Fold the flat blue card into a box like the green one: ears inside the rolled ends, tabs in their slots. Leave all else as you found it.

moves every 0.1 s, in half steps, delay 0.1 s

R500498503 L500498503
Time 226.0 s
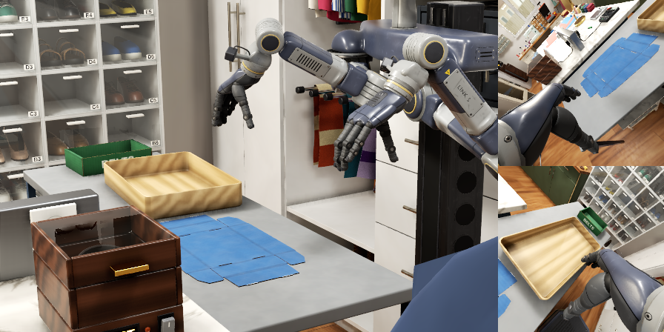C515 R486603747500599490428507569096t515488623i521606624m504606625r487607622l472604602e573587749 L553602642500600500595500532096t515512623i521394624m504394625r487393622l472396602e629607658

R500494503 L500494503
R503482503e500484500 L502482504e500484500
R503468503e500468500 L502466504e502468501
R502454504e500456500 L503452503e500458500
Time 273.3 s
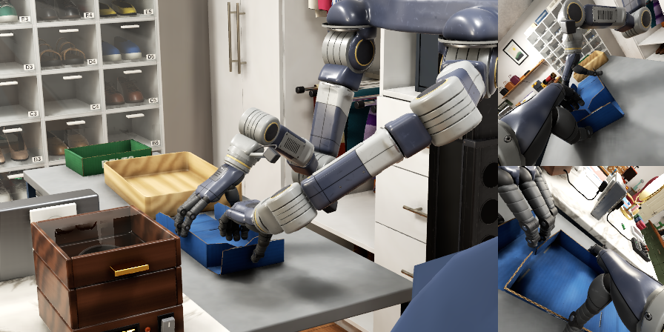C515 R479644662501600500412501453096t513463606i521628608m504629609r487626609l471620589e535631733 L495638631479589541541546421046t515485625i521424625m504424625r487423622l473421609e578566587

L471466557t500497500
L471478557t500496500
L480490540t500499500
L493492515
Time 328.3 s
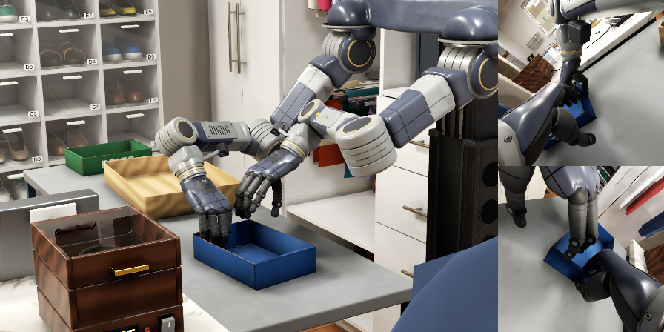C515 R478647654499600499563500422000t515542621i517557624m504557624r488556621l473556608e505612730 L500635669483598488580521556075t515499625i521408626m504408625r487408622l473406608e550588615

L503504490500506500500
L508510484500510500500
L506512487
L502514494
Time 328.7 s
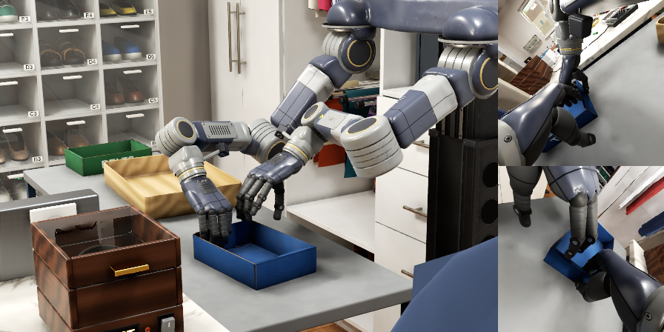C515 R478647654499600499563500422000t515542621i517557624m504557624r488556621l473556608e505612730 L501637667483598488582521553075t515499625i521408626m504408625r487408622l473406608e552588612

L501514498
L503514500
L503518500
L503522497
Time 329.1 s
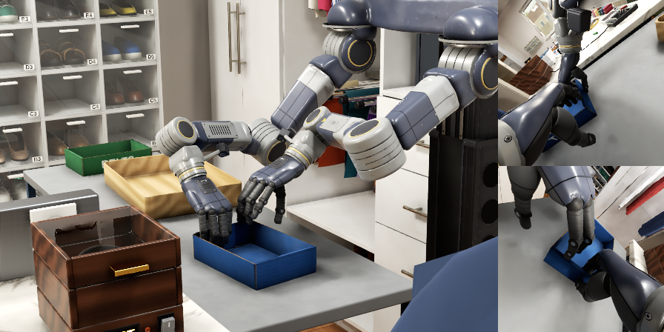C515 R478647654499600499563500422000t515542621i517557624m504557624r488556621l473556608e505612730 L501638667481597488582522553076t515499625i521406625m504408625r487408622l473406608e553589612

L503528497
L503530497i501504501
L501530496i501505501
Li501507501
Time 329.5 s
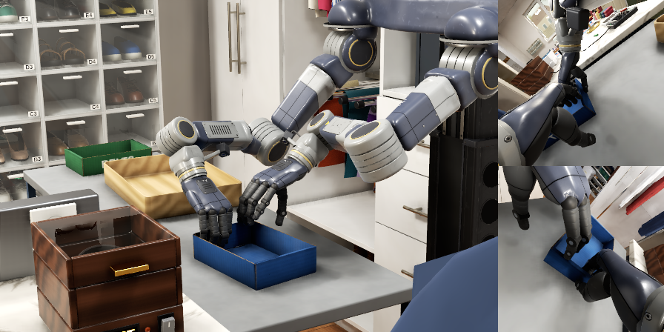C515 R478647655499600499563500422000t515542621i517557624m504557624r488557621l473556608e505612730 L502639668478597487581525552078t515499625i520403624m504408625r487408622l473406608e553590612

Li501508501
Li501509502
Li501510502
Li502511502
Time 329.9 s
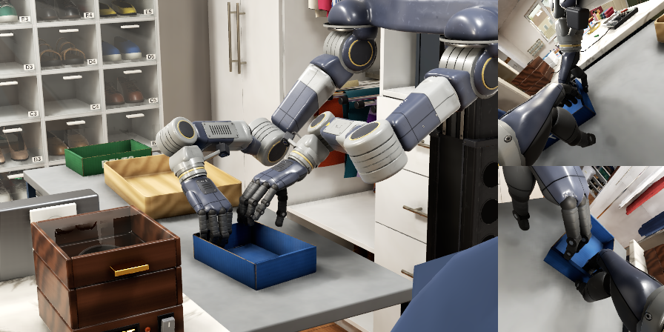C515 R478647655499600499563500422000t515542621i517557624m504557624r488557621l473557609e505612730 L502639668478597487581526552078t515499625i520403624m504408625r487408622l473406608e553591612

Li502512502
Li502512502
Li502513502
hold
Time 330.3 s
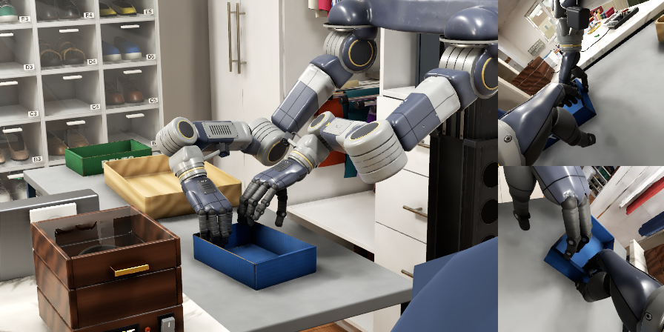C515 R478647655499600499563500422000t515543621i517557624m504557624r488557621l473557609e505612730 L502639667478597487581526552077t515499625i521404625m504408625r487408622l473406608e553591612

Li501514502
R503520500 Li501514501
Li501514501
Li501515501
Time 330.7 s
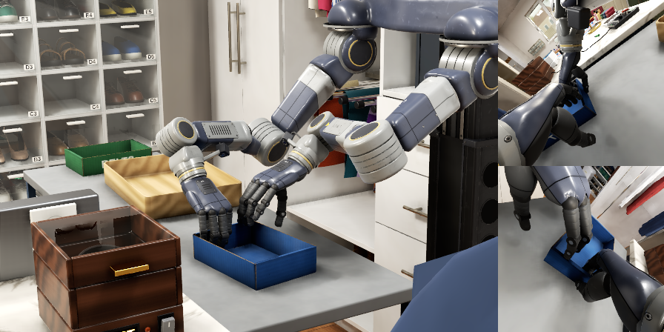C515 R478647655499600499563500422000t515543621i517558624m504558624r488557621l473557609e505612730 L502639667478597487581526553077t515499625i521406625m504408625r487408622l473406608e553591612

hold
hold
L504532498i502515501
L504538498e505506497
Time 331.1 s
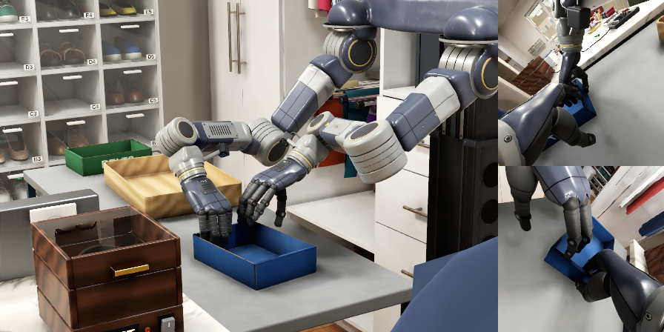C515 R478647655499600499563500422000t515543621i517558624m504558625r488557621l473557609e505612730 L502639667477596487581526553076t515499625i521406625m504408625r487408622l473406608e553591612

L506544499i502516501e504506498
L506548499
L505552497i501519502
L505554497i501521502
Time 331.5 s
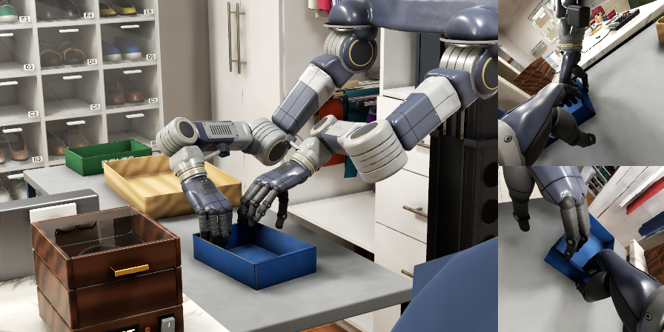C515 R478647655499600499563500422000t514543621i517558624m504558625r488557622l473557609e505612730 L502640668475596486580529552078t515499625i521402624m504408625r487408622l473406608e553591613

L504554495i501523502
Li501526502
L499550494i500528502
Li500529502
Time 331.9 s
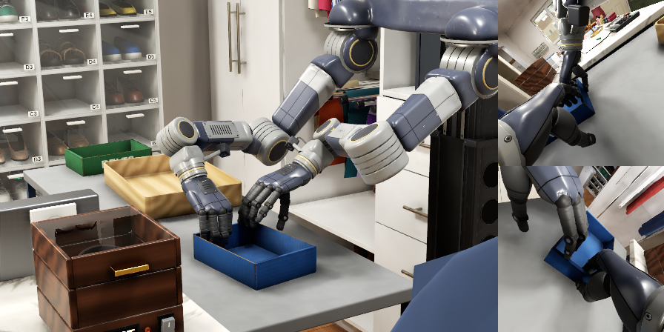C515 R478647655499600499563500422000t514543621i517558624m504558625r488557622l472557609e505612730 L503641668472595485579531552079t515499625i521400624m504408625r487408622l473406608e553591613

Li500531501
Li500532501
Rt505523488i503484493m501493496r500496498 L501548493i501533501
R501516498t502508497i501495499m500498499r500499499l500499500 L502538494i500534501
R501512498t500499500i499501500m500501500r500501500l500501500 L501528496i500535500
R503506500t500498500i499502500m500502500r500502500l500502500 L503520497
R503498500t500498500i499503500m500503500r500504500l500504500 L506512499i500532499
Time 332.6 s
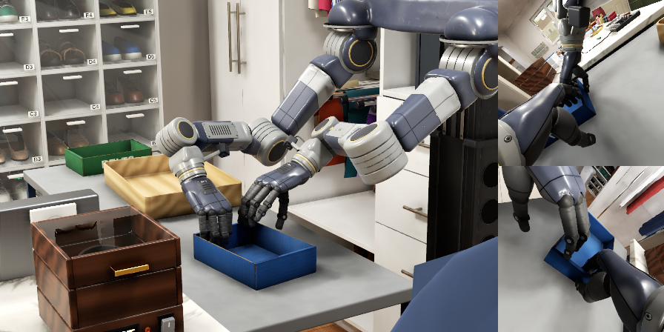C515 R478647655499600500563500422002t515541621i517559625m504558625r488558621l472557609e505612730 L502640667474595486580530552077t515499625i522405625m504408625r487408622l473406608e553591613

R502488501t500497500i499504500m500504500r500505500l500505500 L509500502i499531499
R502480501t500492501i501506500m500505500r500507500l500509500 L512484505i499529498e498486493
R503468503t500488503i502507501m500507501r500508500l499510500 L512462505e494478495
R504456501i502504501r500505500l500508500 L507442498502502494500i499507499m500499500r500499500l500499500e496472489
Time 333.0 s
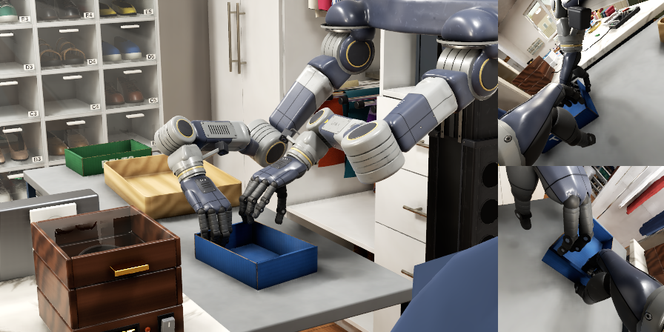C515 R478646654500600500563500422011t514537621i516563624m504563625r488564621l473563609e505612730 L502637667480597487582524553066t515499625i522426626m504408625r487408622l473406608e553589612

R503442500t500490502i503506501m500507501r500506500l500507500 L513442469499508504500t500502500i500479502m500497500r500497500l500498499e522464458
R502434501498502499500t501495501i503503500m500503500r500503500l500503500 L521454440495512512500t500499500i500476501m500501500r500501500l500501500
R499440510491510495500t501490501i502510500m500509500r500509500l500508500 L526460425493514515500t500504500i500474500m500496500r500496500l499496498
R493450520484518492500t500497500i501503500m500502500r500502500l500502500e501510530 L527460424493516515500t501500500i500489499m500501500r500500499l499498499e591456419
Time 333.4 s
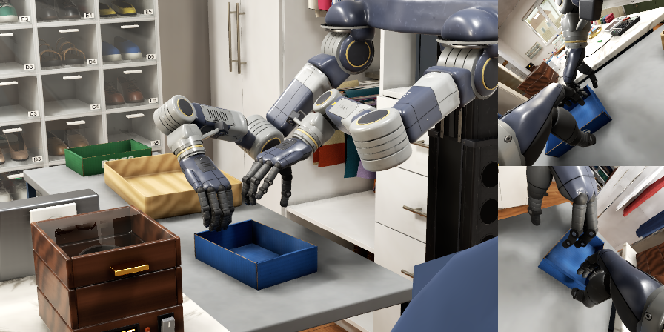C515 R478634655500600499562499422031t515524624i520570625m504571626r488571621l473573609e502609730 L505626660477596488584526548072t515499625i521418626m504406625r487406622l473407608e557582603

R491456529479524491500t500490500i500509500m500509500r500509500l500508500 L526460425494516516500t500506500i500489500m500494500r500494500l499493497e606450422
R490456531478524492500t500497500i500502500m500502500r500502500l500502500 L525460427494516516500i500494500l499493497e622448432
R490458528479524491500t500490500i500509500m500509500r500509500l500510500 L526460425494516516500t500506500i500494500m500493500r500493500e636444446
R491458526479524491500t500498500i500502500m500502500r500502500l500503500 L526460425493514518500t500505500i500496500m500495500r500495500l499493497e647448458
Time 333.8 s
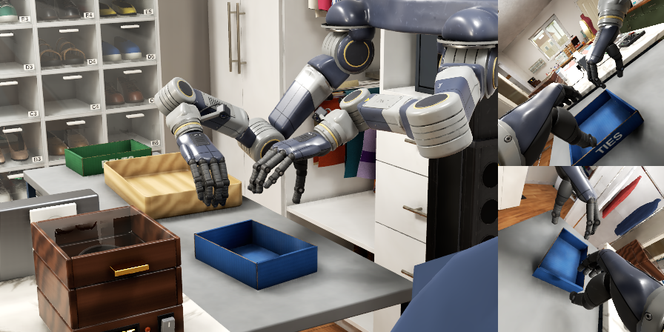C515 R476623659505599484548484414047t515516625i521578626m504578626r488579622l473580609e504613736 L510616643464592487585539536088t515504625i521401626m504402625r487402622l473405607e580572587

R494458526479524491500t500490500i500509500m500510500r500509500l500509500 L526462425493514518500t500504499i500496499m500496500r500495500l499494497e651446478
R491458526481524492500t500497500i500502500m500503500r500503500l500502500 L526462425494516516500t500504499i500496499m500495500r500496500l500495497e659448500
R491456526481524492500t500490500i500510500m500510500r500510500l500505499 L526460425493516515500r500497500l500497498
R493456528479524491500t500496500i500504500m500503500r500504500 L523462431493514515500
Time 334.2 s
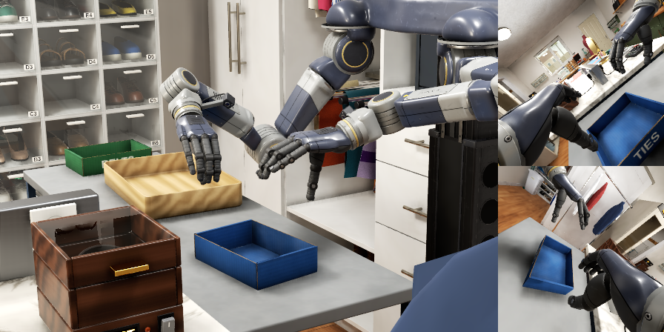C515 R474613664507594468530467410063t515508625i521585626m504586626r488586622l472590609e508618741 L515607626451586487583551524096t515510624i521397625m504396626r487395622l472397603e614559582

R493458528478524492500t500489500i500511500m500511500r500511500l500507497 L515478457497508510500
R492462525481520492500t500484498i500513499m500516499r500516500l499516493 Lt500501500
R493476515488512495500i500512499 L499500502
R496494507496504499500i500508498
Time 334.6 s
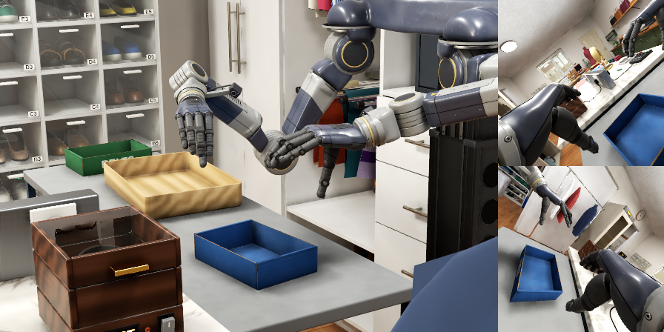C515 R472603669506588452512452413087t515496625i521597626m504598626r488599622l473593608e512622744 L518602616444582488580557516096t515512623i521394624m504394625r487393622l473399604e633556587

Ri500504499l499504498
L503498503
L503498503
hold
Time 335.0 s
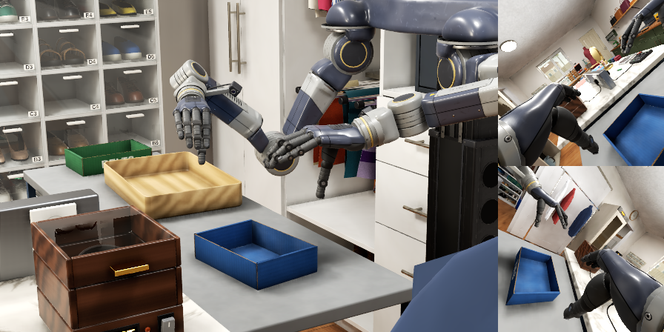C515 R472602670505587450510450414096t515488623i521606624m504606625r488606622l472604602e513622744 L518602616444582488580557516096t515512623i521394624m504394625r487393622l473399604e633556587

R503500503
L503498503
L503498503
hold
hold
